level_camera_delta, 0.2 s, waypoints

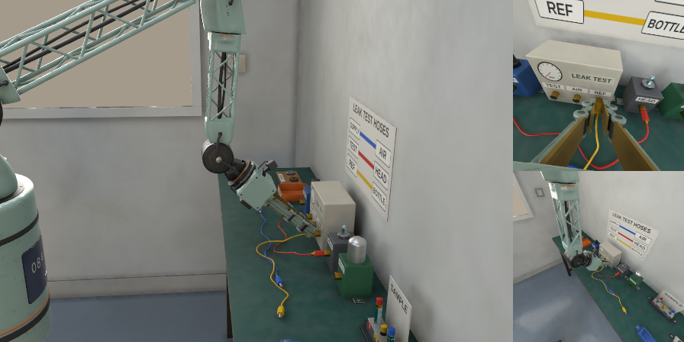R 150 641 1377, 75 66 8, 11 -1 -99, 14. Base. Camera 708, 0 32 95, 100 -1 0

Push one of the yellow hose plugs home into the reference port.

R500500500500500500522 B500500500
